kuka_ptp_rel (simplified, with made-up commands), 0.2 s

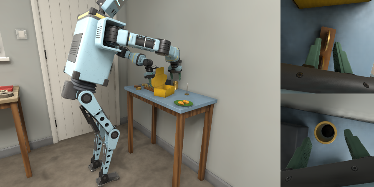R joints 97 27 -95 63 79 -54 16, 674 -196 855, 34 15 -93, 39 -92 0, 63. L joints 90 2 -98 71 82 -53 -20, 468 -125 801, -1 -40 -92, -100 0 1, 24. Torso joints 459. Base. Camera -427 -1267 1140, 53 80 -28, 83 -55 0

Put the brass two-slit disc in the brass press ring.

L: PTP_REL {A1 -0.33, A2 -0.31, A3 -0.08, A4 -0.49, A5 -0.15, A6 0.18, A7 -0.14}
